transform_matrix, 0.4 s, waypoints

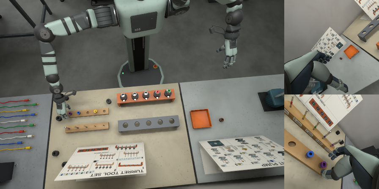R 437 -577 60, 0 0 -100, 96 -29 0, 42, tips 13 12 104, 20 67 105, 6 67 105, -8 34 55. L 429 344 355, 0 0 -100, -100 0 0, 81, tips 13 10 103, 18 -89 104, 3 -89 105, -11 -90 102. Base. Camera 785 -162 1087, -33 7 -94, 23 97 0
right matrix: 0.294 0.956 0.002 0.437 0.956 -0.294 0.001 -0.577 0.001 0.002 -1.000 0.060; gripper: 0.042; thumb: 0.013 0.012 0.104; index: 0.020 0.067 0.105; middle: 0.006 0.067 0.105; ring: -0.008 0.034 0.055
left matrix: 0.000 -1.000 -0.002 0.429 -1.000 0.000 0.000 0.344 0.000 0.002 -1.000 0.355; gripper: 0.081; thumb: 0.013 0.010 0.103; index: 0.018 -0.089 0.104; middle: 0.003 -0.089 0.105; ring: -0.011 -0.090 0.102
base: 0.000 0.000 0.000

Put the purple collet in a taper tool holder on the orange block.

right matrix: 0.294 0.956 0.003 0.436 0.956 -0.294 0.001 -0.577 0.002 0.003 -1.000 0.038; gripper: 0.014; thumb: 0.013 0.027 0.104; index: 0.020 0.054 0.105; middle: 0.006 0.054 0.105
left matrix: 0.000 -1.000 -0.002 0.430 -1.000 0.000 -0.001 0.344 0.001 0.002 -1.000 0.355
